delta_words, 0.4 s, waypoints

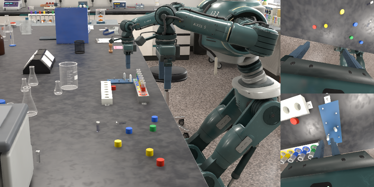R -64 517 2196, 1 100 0, -10 0 99, 22. L 79 360 1327, 0 100 1, -9 -1 100, 110. Base. Camera 613, 0 29 96, 100 0 0

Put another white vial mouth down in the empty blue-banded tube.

R left 20 down 29 away 36 tipaway 0 L right 0 B500500500
